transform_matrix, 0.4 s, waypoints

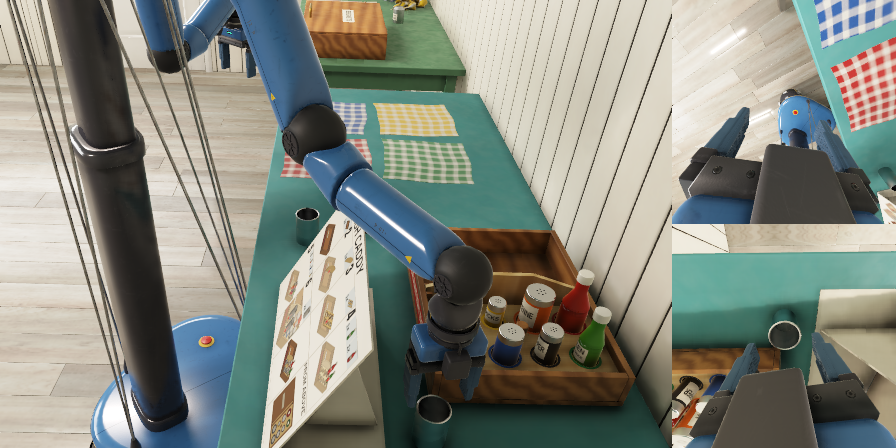R 114 -731 113, 0 0 -100, -91 42 0, 77. L 370 400 207, 0 0 -100, 30 -95 0, 94. Base. Camera -358 -1095 799, 49 66 -57, 82 -57 4
right matrix: -0.420 -0.908 0.003 0.114 -0.908 0.420 -0.001 -0.731 -0.001 -0.003 -1.000 0.113; gripper: 0.077
left matrix: 0.955 0.297 -0.002 0.370 0.297 -0.955 -0.001 0.400 -0.002 0.000 -1.000 0.207; gripper: 0.094
base: 0.000 0.000 0.000

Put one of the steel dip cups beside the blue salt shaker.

right matrix: -0.419 -0.908 0.003 0.114 -0.908 0.419 -0.001 -0.732 0.000 -0.003 -1.000 0.103
